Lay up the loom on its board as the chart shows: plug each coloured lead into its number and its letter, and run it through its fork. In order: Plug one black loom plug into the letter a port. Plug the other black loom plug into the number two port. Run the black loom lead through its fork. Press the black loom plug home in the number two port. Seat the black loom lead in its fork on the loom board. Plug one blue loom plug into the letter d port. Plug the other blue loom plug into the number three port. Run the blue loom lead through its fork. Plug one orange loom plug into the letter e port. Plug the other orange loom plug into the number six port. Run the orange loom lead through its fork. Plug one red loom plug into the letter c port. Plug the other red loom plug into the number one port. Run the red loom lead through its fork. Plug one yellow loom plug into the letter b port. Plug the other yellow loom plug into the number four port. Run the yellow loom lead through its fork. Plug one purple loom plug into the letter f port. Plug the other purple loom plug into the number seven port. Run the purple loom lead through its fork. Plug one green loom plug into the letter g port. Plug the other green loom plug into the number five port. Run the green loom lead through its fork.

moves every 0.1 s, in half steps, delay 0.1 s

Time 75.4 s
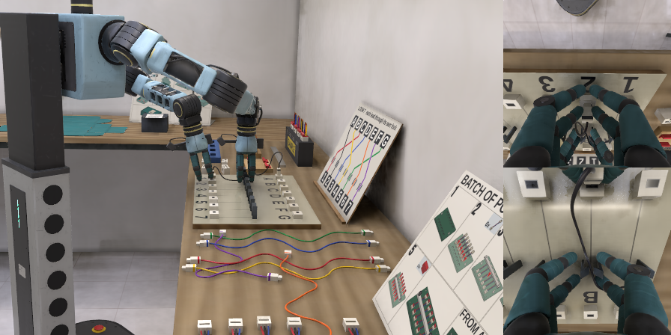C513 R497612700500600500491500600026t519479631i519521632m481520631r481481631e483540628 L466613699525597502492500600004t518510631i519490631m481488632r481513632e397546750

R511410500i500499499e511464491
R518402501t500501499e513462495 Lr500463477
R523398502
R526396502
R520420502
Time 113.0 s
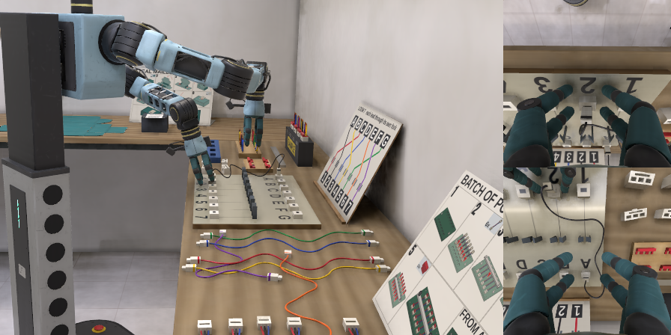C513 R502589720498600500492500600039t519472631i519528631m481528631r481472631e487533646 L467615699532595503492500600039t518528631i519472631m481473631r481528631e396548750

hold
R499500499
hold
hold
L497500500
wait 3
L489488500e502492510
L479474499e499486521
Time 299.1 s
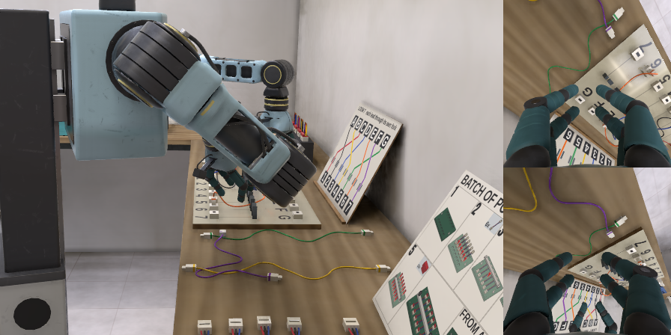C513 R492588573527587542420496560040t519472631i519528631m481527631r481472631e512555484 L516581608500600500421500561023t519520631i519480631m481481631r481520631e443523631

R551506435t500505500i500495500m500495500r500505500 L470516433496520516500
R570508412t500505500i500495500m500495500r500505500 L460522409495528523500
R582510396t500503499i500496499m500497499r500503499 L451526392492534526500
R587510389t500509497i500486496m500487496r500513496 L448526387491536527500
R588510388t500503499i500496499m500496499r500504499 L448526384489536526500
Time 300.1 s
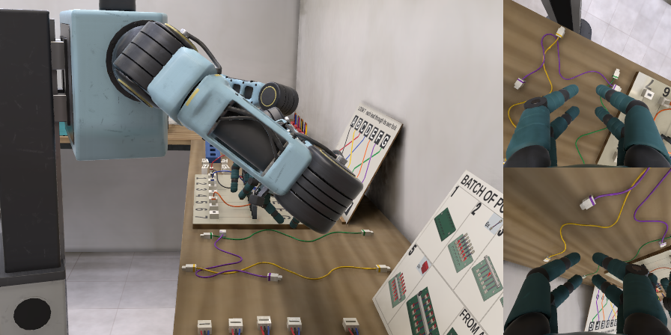C513 R524591535527587543420495559019t519482631i519517630m481516630r481483630e523549437 L497590569468595496456489589023t519520631i519480631m481481631r481520631e458533622

R585510390 L448530387479534527500
R582508396 L451534395479530527500
R566506416 L463548417479524530500
R545506441 L475564445482516533500
R525504468 L487566473488508530500
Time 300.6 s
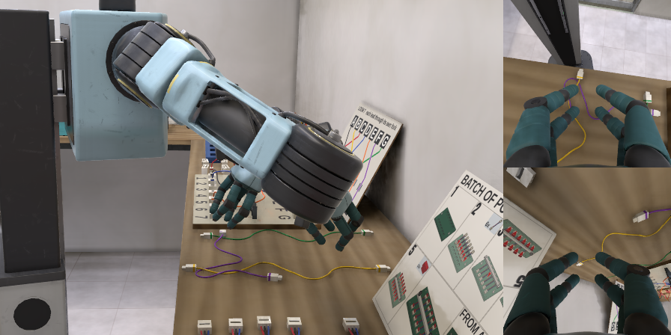C513 R543593512527587542420496559023t519480631i519519631m481519631r481481631e517538414 L487597545447585493481496598023t519520631i519480631m481481631r481520631e469542609

L493556493492502523500
L497536500
L499518501499500504500
hold
hold
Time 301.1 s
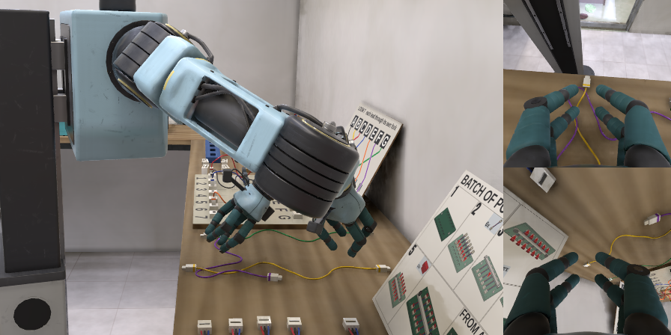C513 R546593508527587542420496560023t519480631i519519631m481519631r481481631e516536411 L485607542434574490485500599023t519520631i519480631m481481631r481520631e471549602

hold
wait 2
L496502502
R496502502
hold
L499502501
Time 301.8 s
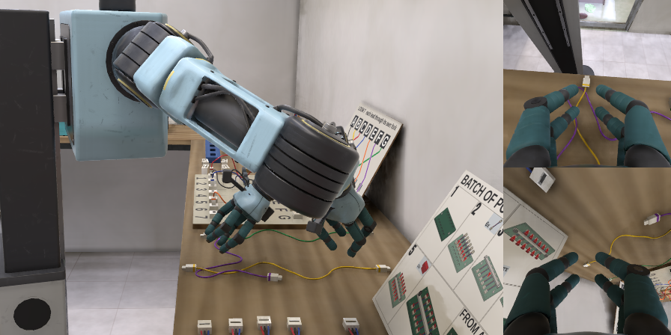C513 R546593509527587542420496560023t519480631i519519631m481519631r481481631e516536411 L485607542434575490485500599023t519520631i519480631m481481631r481520631e471549602

hold
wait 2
L486508498497500509500
L473516494498502520500
L454526490495504534500
L443534487494504544500e505526463
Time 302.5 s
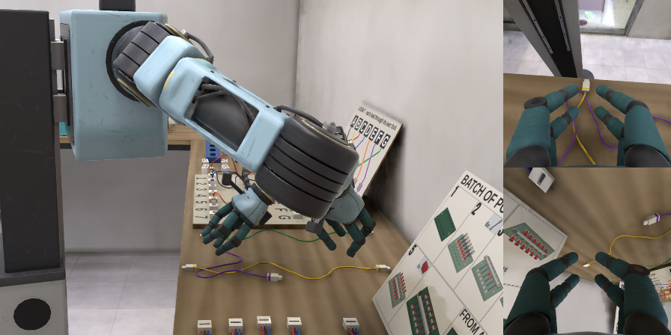C513 R546593509527587542420496560023t519480631i519519631m481519631r481481631e516536411 L482608541429569490486500599023t519520631i519480631m481481631r481520631e471550601

L445542489494504541500e508522463
L455544493495502534500e506518464
L470540496
L483530498
L493518499
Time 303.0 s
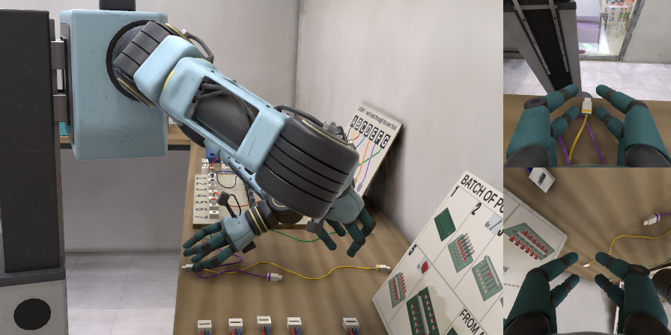C513 R546593509527587542420496560023t519480631i519519631m481519631r481481631e516536411 L472616540413549489488500599023t519520631i519480631m481481631r481520631e472555594

L496510499500500500500
L497504500
hold
Lm500499500
Lt500495500i500505500m500505500r500495500
hold
Lt500495500m500505500r500495500
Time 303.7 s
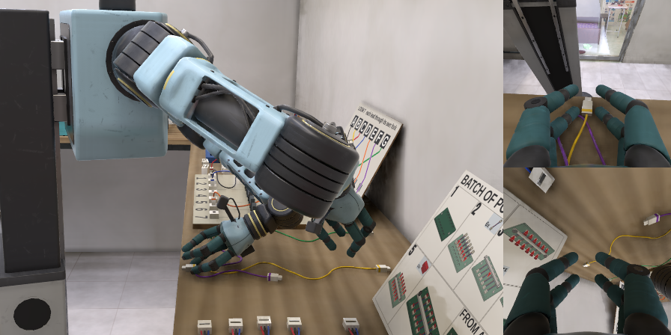C513 R546594509527587542420496560023t519480631i519519631m481519631r481481631e516536411 L472617539413548489488500599021t519519631i519481631m481481631r481519631e471556593

Lt500495500i500505500m500506500r500495500
Lt500495500i500505500m500506500r500495500
Lt500495500i500505500m500506499r500499499
Lt500495500i500505500m500501499r500500499
Lt500495500i500505500
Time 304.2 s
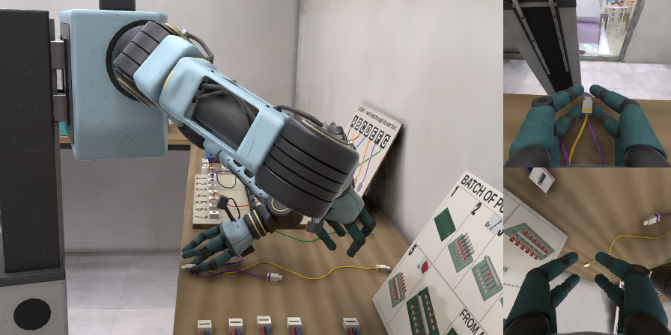C513 R546593509527587542420496560023t519480631i519519631m481519631r481481631e516536411 L472617539413548489488500599005t519510631i519489631m481485632r481515632e471556593

Lt500495500i500505500
Lt500495500i500505500
Lt500495500i500505500
Lt500495499i500507499
Lt500497499i500504499m500502500r500499500
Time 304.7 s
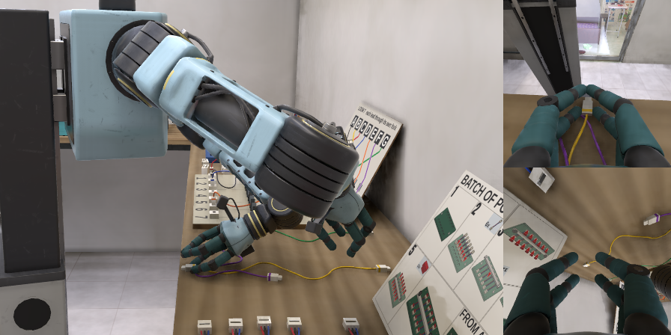C513 R546593509527587542420496560023t519480631i519519631m481519631r481481631e516536411 L472617539413548489488500599000t519505632i519492633m481485631r481516631e471556593

Lt500491495i500514493m500512495r500488496
Lt500482490i500527484m500525488r500476489
Lt500475483i500537472m500536477r500465478
Lt500474482i500538470m500537476r500464476
L497500500501500499500t500475483i500537471m500536477r500465477
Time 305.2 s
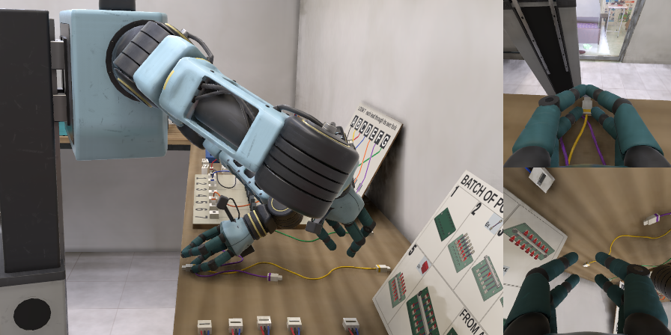C513 R546593509527587542420496560023t519480631i519519631m481519631r481481631e516536411 L472617539413548489488500599000t519503631i519494632m481487631r481513630e471556593

L497484500503500491500t500483489i500529481m500528485r500472485
L496464499505500483500t500497497i500510493m500514495r500486495
R500500503497496497500 L496438499511500469500t500506500i500498498m500504500r500496500
R500502508493490493500 L499424499512498459500t500506500i500496499m500503500r500496500
R503502520484474482500 L507430498513498452500i500497500m500505500
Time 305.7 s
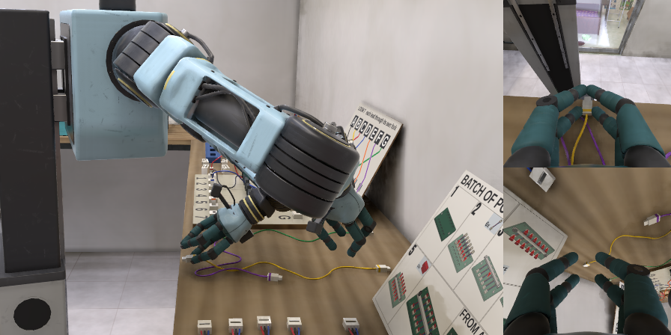C513 R546593509527587542419497559023t519480631i519519631m481519631r481481631e516536412 L472610539420560492488498599000t519507630i519492631m481486632r481514632e471552598

R508504532474458472500 L518450501514498450500m500506499r500494499
R512504542467444465500 L528470502514498447500m500507498r500493498
R515504548461436463500 L534482502514496447500m500508498r500492498
R515504551457432461500 L535488503513496446500m500509497e507464518
R514504552452432463500e544494581 L535490503513496446500r500491497
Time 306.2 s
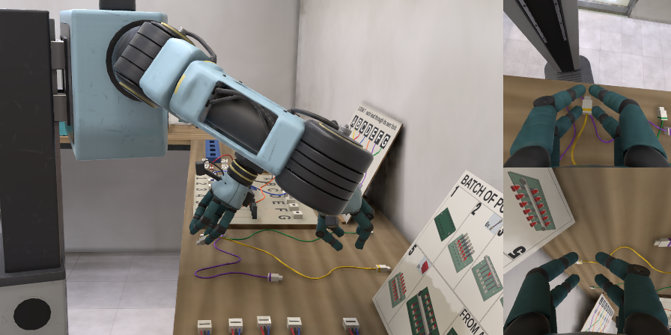C513 R549594517533588533406526523023t519480631i519519631m481519631r481481631e522538421 L478602540450587498483492598003t519510631i519490631m481486633r481514633e470543607

R513504551451432464500e542488584 L535490503511496445500m500510496r500490496
R513504551451432467500e537482585 L535490501511496445500r500489496
R514502552450432471500 L535490501510494443500m500511496
R515504551448432473500 L535492501509494445500r500488495
R515504551447430474500 L537492502509496445500m500512495r500487495
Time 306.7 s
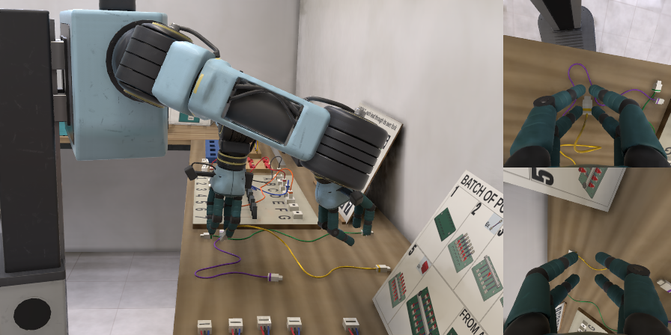C513 R553595528541589520420545461023t519480631i519519631m481519631r481481631e530536440 L487600541490599506476492597003t519510631i519490631m481486632r481514633e472537610

R514504552447430477500 L535492503509496445500m500513495
R514502552444432480500 L534492502507496443500r500486494
R514504552443432482500 L534494502507496443500m500514494r500485494
R514504552442432486500 L531494502506496450500m500515494
R514510549443436484500 L527496501505496457500m500515493r500484493
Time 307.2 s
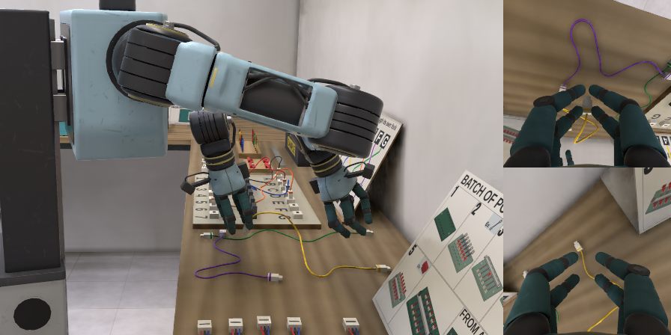C513 R556596539549587506461527412023t519480631i519519631m481519631r481481631e534530460 L496598541531594513471497596003t519510631i519490631m481487632r481514632e472536610

R510530545450448480500 L517498500502498472500m500516493
R504550540461462474500 Lr500483493
R498558528477478472500 L500500500500500494500m500517492r500482492
R493554519490490476500
R495536509498496484500 Lm500518492r500481492
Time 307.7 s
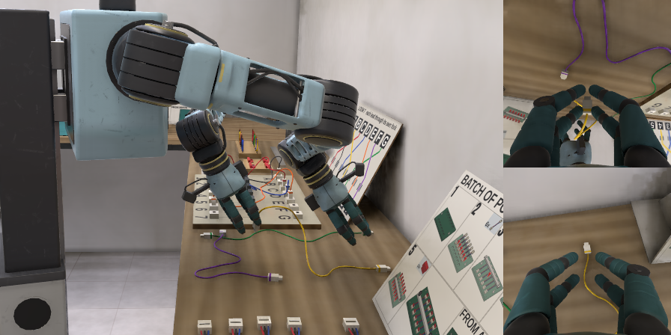C513 R559604548562578496493500400023t519480631i519519631m481519631r481481631e529530479 L500597542546588514469501595003t519510631i519490631m481487632r481513632e473537609

Lr500481491
Lm500519491r500480491
Lm500520491
Lr500479490
R500504497500500497500 Lm500521490
R510508496500500489500 Lr500478489
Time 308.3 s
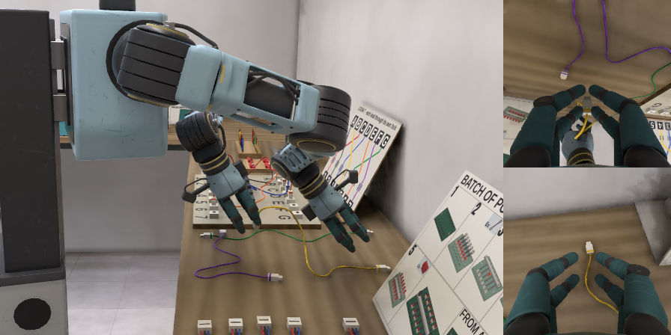C513 R558607549566575496494500400023t519480631i519519631m481519631r481481631e527533482 L500597542546588514469501595003t519510631i519490631m481487632r481513632e473537609

R525516494498502479500 Lm500522490r500477489
R545528490498502465500 Lm500522489
R556536487498502456500 Lm500523489r500477488
R555540489498500456500 Lr500476488
R544540492498500465500 Lm500524488
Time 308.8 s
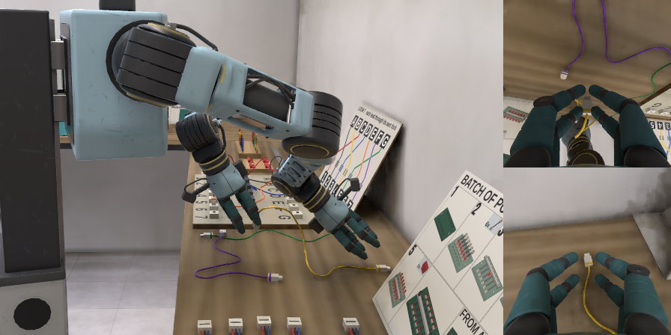C513 R566611547578562494493500400023t519480631i519519631m481519631r481481631e524537485 L500597542546588514469501595003t519510631i519490631m481487632r481513632e473537609

R525536494 Lr500475487
R511528497501498490500 Lm500525487
Lr500474486
Lm500526487
Lr500473486
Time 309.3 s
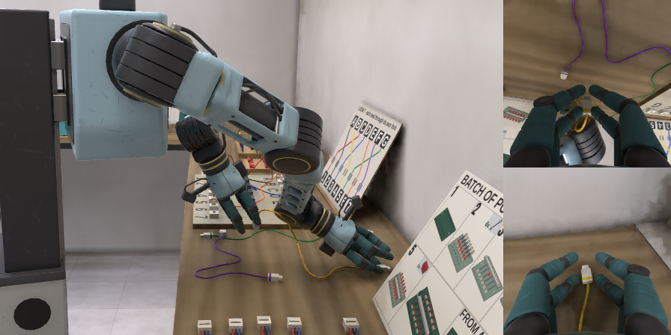C513 R572617546587549494493500400023t519480631i519519631m481519631r481481631e518544489 L500597542546588514469501595003t519510631i519490631m481487632r481513632e473537609

R499502499 Lm500527486
Lr500472485
Lm500528485
hold
Lm500529484r500471484
R500502497
Lm500530484
Lr500470483
Lm500531483r500469483
hold
Rt500502500i500499500r500501500 Lr500469482
Rt500505500i500496500m500496500r500504500 Lm500532482r500468481
Rt500505500
Rt500505500i500496500r500504500 Lr500467481
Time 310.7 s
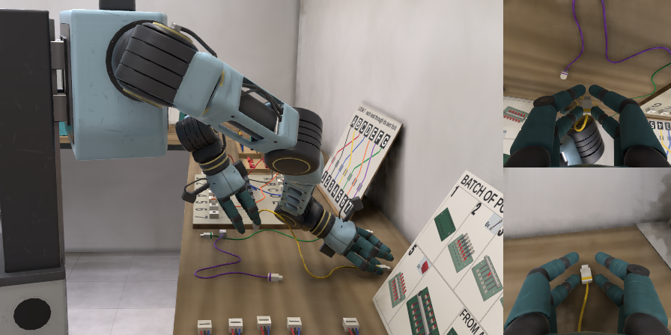C513 R572618546587549495494500400020t519482631i519518631m481519631r481482631e518544489 L500597542546588514469501595003t519510631i519490631m481487632r481513632e473537609

Rt500505500i500496500m500496500r500504500 Lm500533481
Rt500505500i500496500m500496500r500504500 Lr500467480
Rt500505500i500496500m500495500r500505500 Lm500534480r500466480
Rt500505500i500496500m500501500r500499500
Rt500505500i500496500m500501500 Lr500465479
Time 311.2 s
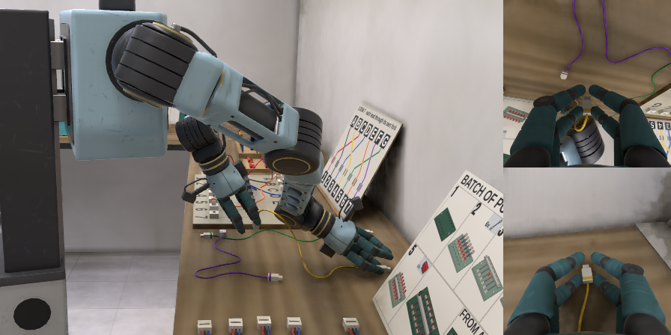C513 R572618546587549495494500400006t519490631i519512631m481516631r481486631e518544489 L500597542546588514469501595003t519510631i519490631m481487632r481513632e473537609

Rt500504500i500496501 Lm500535479
Ri500496500 Lr500465478
Ri500495500 Lm500536478r500464478
Rt500507496i500490495m500489496r500511496
Rt500509495i500488494m500487495r500514495 Lr500464477
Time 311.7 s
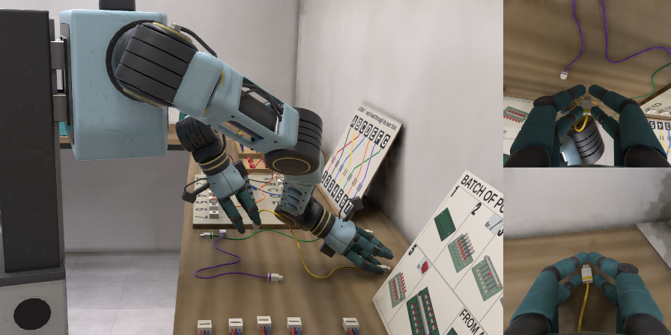C513 R572618546587549495494500400000t519494632i519508632m481516631r481484631e518544489 L500597542546588514469501595003t519510631i519490631m481487632r481513632e473537609

Rt500504498i500496497m500494498r500505498 Lm500537477
Ri500496498r500504499 Lr500463476
hold
R499492499507504501500t500502499i500496498m500495499
R500478497517508502500t500498499i500499499r500505499 Lm500537476
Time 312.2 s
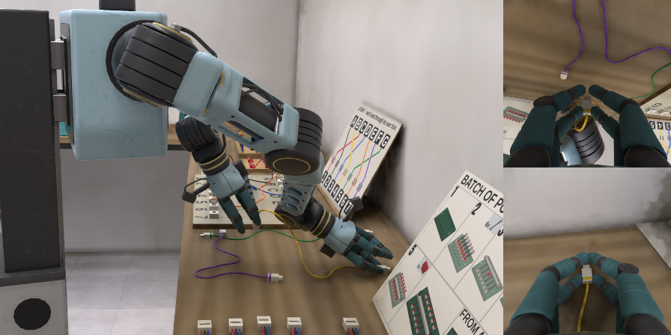C513 R572618546587549495494500400000t519496631i519508631m481515631r481486631e518544489 L500597542546588514469501595003t519510631i519490631m481487632r481513632e473537609

R500454492536516506500t500494500i500502500m500495500r500504500 L500500500
R500430489553524512500t500494500i500503500 L503500503
R494422483568532515500r500505500 L513496518501496499500
R485430481574538518500i500501500m500494499r500506499 L528492540501494499500r500463475
R474446478575542519500t500501500m500493498r500507498 L545488565500490500500
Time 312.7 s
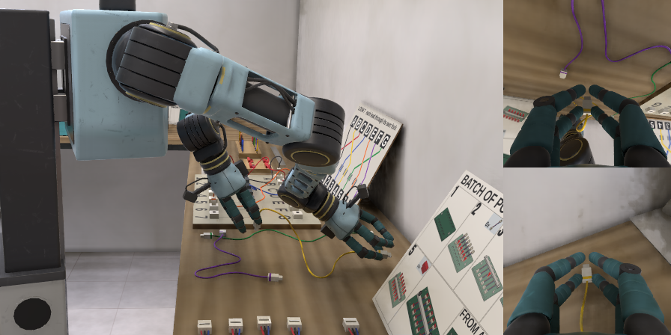C513 R572607545583556499480527406005t519489631i519510631m481514632r481485632e526538480 L501597543546588515469500595003t519510631i519490631m481487632r481513632e472536610

R468458478575544522500i500499500m500492498r500508497 L557484582500488500500
R464468477575548522500m500492498r500509497 L563482593500488500500m500537475e456452552
R463470475574550527500m500491497e508508433 L566480596501488499500
R461472474571552527500m500490497r500510496 L566480596501488499500
R463472475569554530500r500511496 L566480596501486499500
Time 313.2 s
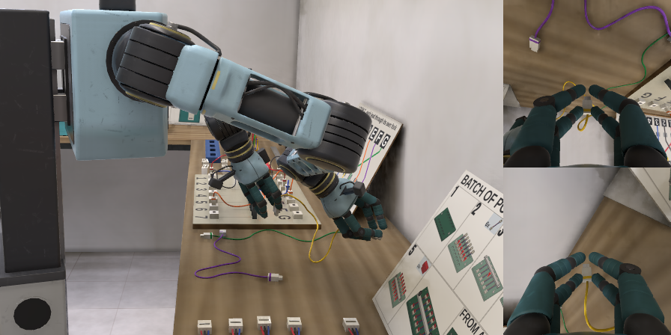C513 R565598540573568508446565447003t519490631i519510631m481514633r481486632e531537463 L513593561544588518461500592003t519510631i519490631m481487632r481513632e464528620

R461474477567556531500m500489496 L567480597501486499500
R461474477566556532500m500488495r500512495 L567480597501486499500
R460474475563558535500m500487495r500513495 L567480597501488499500
R461474474560560535500m500487495 L566480596501488499500
R461474474557562538500m500486494r500514494 L566478596500486497500
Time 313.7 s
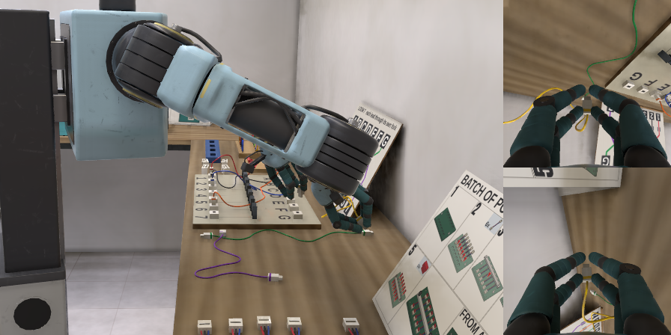C513 R556592535561578518421560509003t519490631i519510631m481514632r481486632e530541450 L528589582542588523452500588003t519510631i519490631m481487632r481513632e456522626

R461474474553562540500r500515494 L566480596501486496500e501480501
R463476475552564541500m500485494 L566480596501486496500e507482498
R463476475549564541500r500516493 L566480593503488497500
R467480480542556537500m500484493 L556482581501490499500
R474484484530544529500r500517492 L542486563501492499500
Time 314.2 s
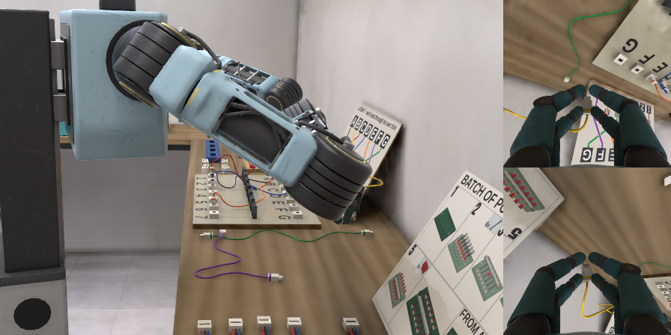C513 R547586530546585526426520565003t519490631i519510631m481513632r481486632e525546440 L543584604541587528444500583003t519510631i519490631m481487632r481513632e456518626

R483490489517528519500m500483492r500518492 L526490539501494499500
R490496493509514511500m500482492
Rr500519492
Rm500481491
Rr500520491 L499502499
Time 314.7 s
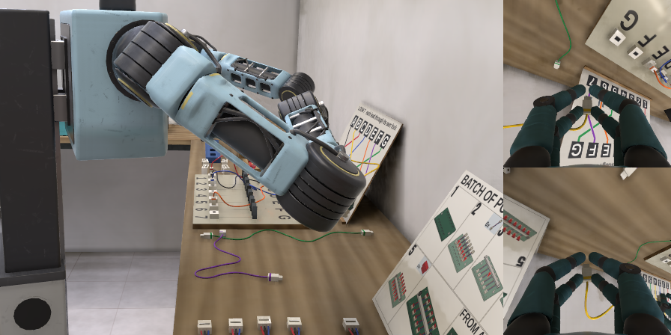C513 R544583528539587529440500580003t519490631i519510631m481513632r481487632e523548436 L549582613540587530440500580003t519510631i519490631m481487632r481513632e458518626

Rm500480491
Rr500521490
Rm500479490r500522490 B500501499
B499503499
Rm500478489r500523489 B498505498
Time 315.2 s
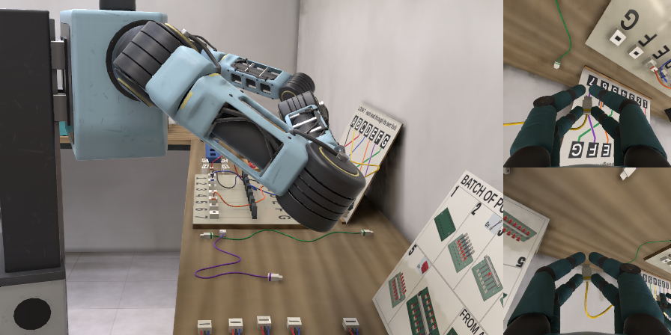C513 R544584528539587529440500580003t519490631i519510631m481513632r481487632e523548437 L549582613540587530440500580003t519510631i519490631m481487632r481513632e458518626

B498506497
Rm500477489r500524488 B498507497
B498508497
Rm500476488r500525487 B498508496
B497509496
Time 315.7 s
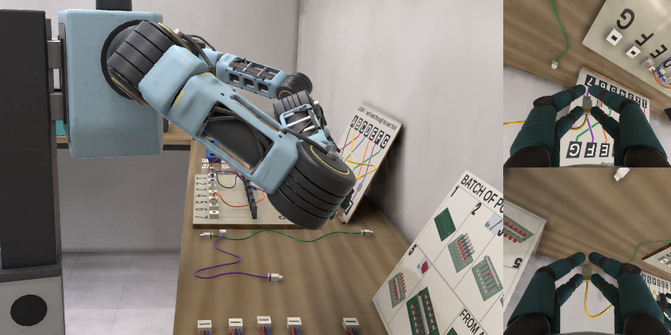C513 R542584530539587529441500581003t519490631i519510631m481513632r481487632e520548438 L548582615541587529441500581003t519510631i519490631m481487632r481513632e457518628

Rm500475488r500526487 B497510496
B497510495
Rm500474487r500527486 B497509495
B497509496
Rr500528485 B497509496
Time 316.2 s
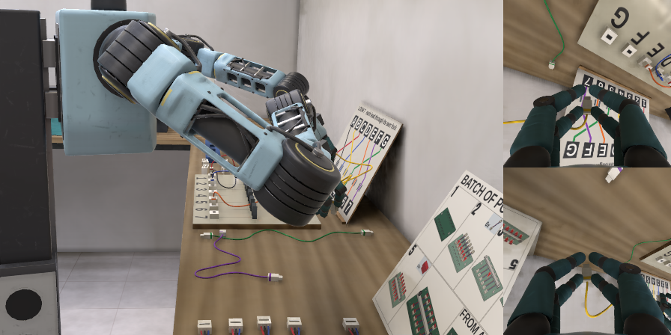C513 R539584532540587528443500582003t519490631i519510631m481513632r481487632e516548441 L546582617541587529443500582003t519510631i519490631m481487632r481513632e456518632

Rm500473486 B497508496
Rr500529485 B498507496
Rm500472485r500529484 B498507497
Rr500530484 B498506498
Rm500471484 B499504498
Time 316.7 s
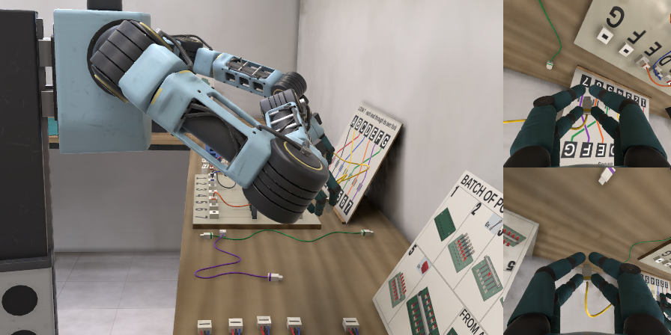C513 R536584534540587528444500583003t519490631i519510631m481513632r481487632e512548444 L545582619541587528444500583003t519510631i519490631m481487632r481513632e455518635

Rr500530483
Rm500470484r500531483
B499501500
Rm500469483r500532482 B499502499
B499504498
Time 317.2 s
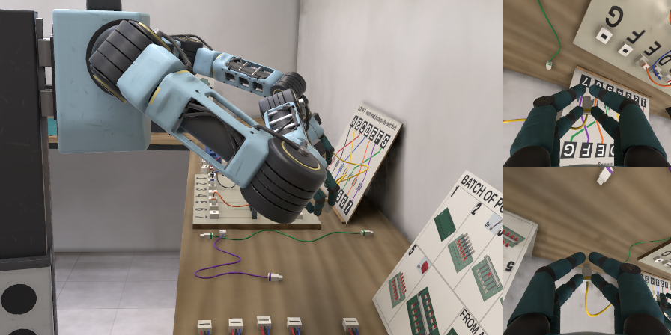C513 R536584535540587528444500583003t519490631i519510631m481513632r481487632e511548444 L545582619541587528444500583003t519510631i519490631m481487632r481513632e455518636

Rm500469482r500532481 B499505498
Rm500468482r500533481 B498506497
B498507497
Rm500467481r500533480 B497508496
Rr500534480 B497509496
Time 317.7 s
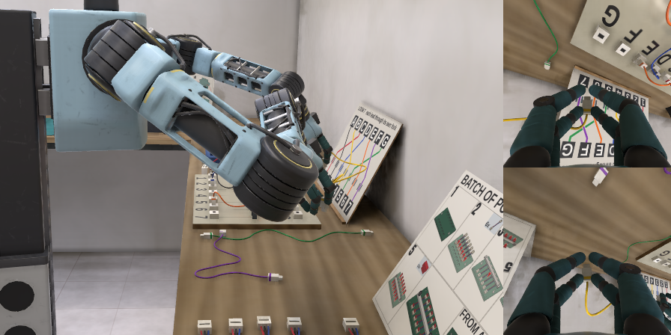C513 R534584536541587527445500583003t519490631i519510631m481513632r481487632e509548446 L544582621542587528445500583003t519510631i519490631m481487632r481513632e454518638

Rm500467480 B497510496
Rm500466480r500534479 B497510496
Rm500466479r500535478 B497510495
Rm500465479 B497509495
B497509496
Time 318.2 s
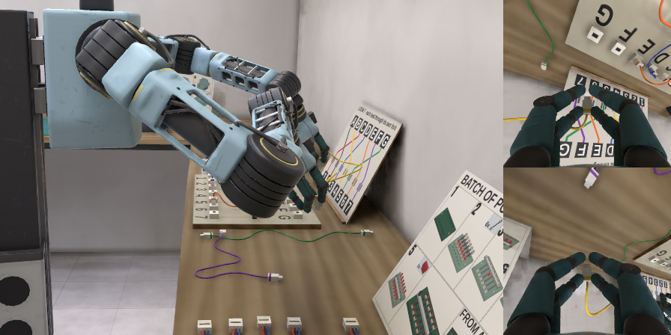C513 R531584539541587526446500584003t519490631i519510631m481513632r481487632e504548449 L543582623542587527446500584003t519510631i519490631m481487632r481513632e453518642

Rm500465478r500536477 B498508496
Rm500464477 B498508496
B498507497
Rr500537476 B498506498
Rm500463476 B499504498
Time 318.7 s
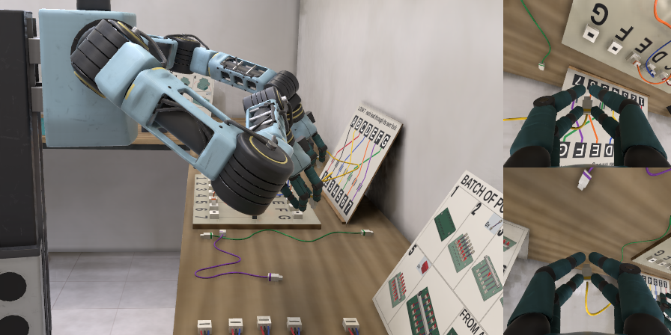C513 R529584541541587526447500585003t519490631i519510631m481513632r481487632e501548452 L542582625543587526447500585003t519510631i519490631m481487632r481513632e452518646

hold
B500501499
hold
B499502499
Rr500537475 B498503499
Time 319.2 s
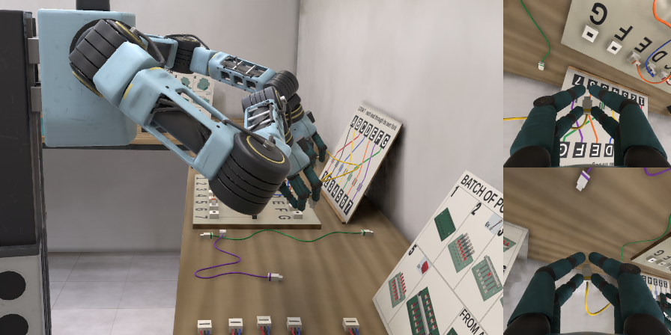C513 R529584541541587526448500585003t519490631i519510631m481513632r481487632e500548452 L542582626543587526448500585003t519510631i519490631m481487632r481513632e452518646

Rm500463475 B498505498
B498506497
B498507497
B498508497
B498509496
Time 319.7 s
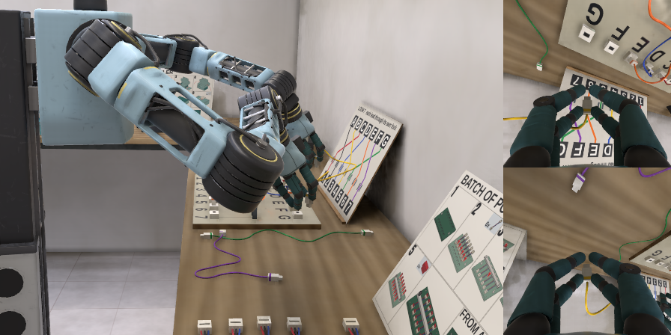C513 R527584543542587525449500586003t519490631i519510631m481513632r481487632e497548454 L540582627543587526449500586003t519510631i519490631m481487632r481513632e451518649

B497509495
B497510495
B497510496
B497510496
B497509496
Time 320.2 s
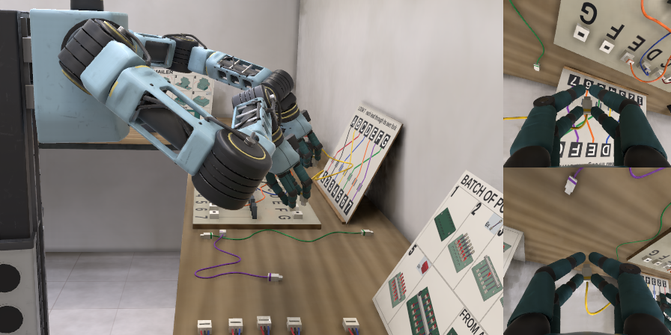C513 R524584546542587525450500587003t519490631i519510631m481513632r481487632e493548457 L539582630543587525450500587003t519510631i519490631m481487632r481513632e451518653

B497508496
B498508496
B498507497
B498505497
B498504498
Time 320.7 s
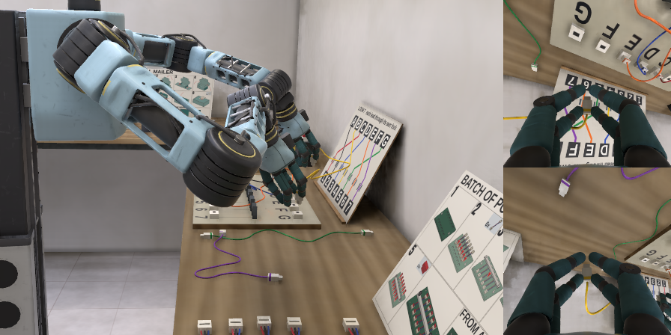C513 R522584548542587524451500587003t519490631i519510631m481513632r481487632e490548460 L538582632544587524451500587003t519510631i519490631m481487632r481513632e450518656

B499503499
hold
B500501499
B500502499
B499503499
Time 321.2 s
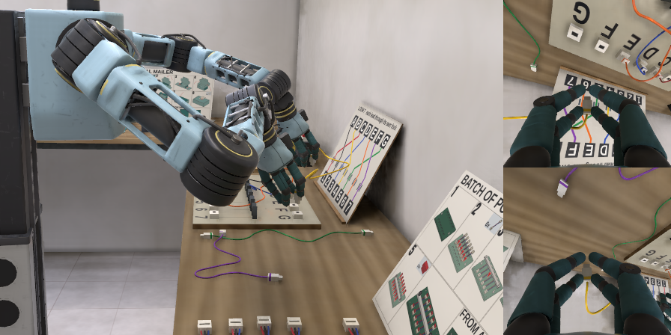C513 R521584549543587524452500588003t519490631i519510631m481513632r481487632e489548461 L538582632544587524452500588003t519510631i519490631m481487632r481513632e450518657

B499504498
B498506497
B498507497
B498508497
B497508496
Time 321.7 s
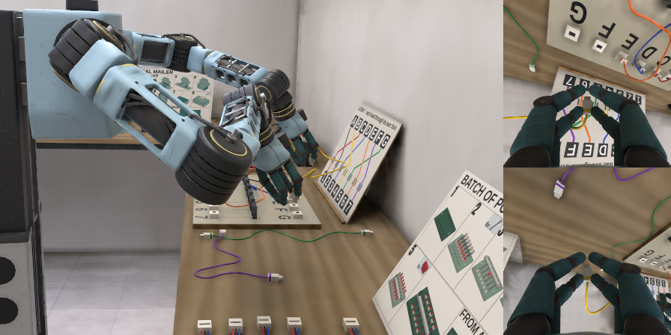C513 R520584550543587523452500588003t519490631i519510631m481513632r481487632e487548462 L537582634544587524452500588003t519510631i519490631m481487632r481513632e449518659

B497509495
B497509495
B497510496
B497510496
B497510496
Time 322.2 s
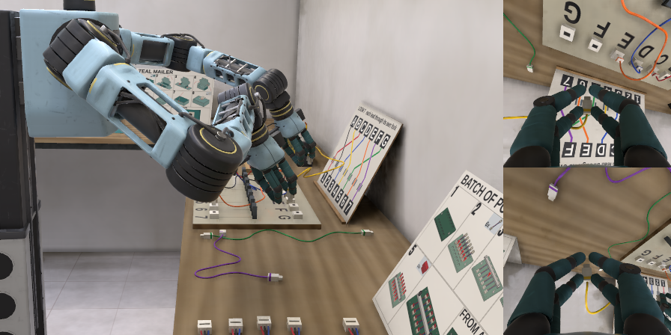C513 R517584553543587523454500589003t519490631i519510631m481513632r481487632e483548466 L536582636544587523454500589003t519510631i519490631m481487632r481513632e449518663

B497509496
B497508496
B498508496
B498507497
B498506497
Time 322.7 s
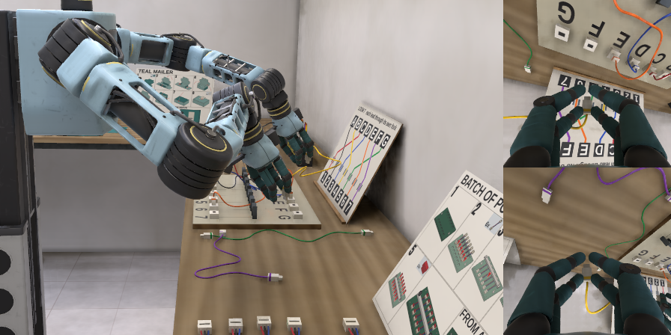C513 R515583556544587522455500589003t519490631i519510631m481513632r481487632e479548469 L535582638545587522455500589003t519510631i519490631m481487632r481513632e448518667

B499504498
B499503499
hold
hold
B500501499
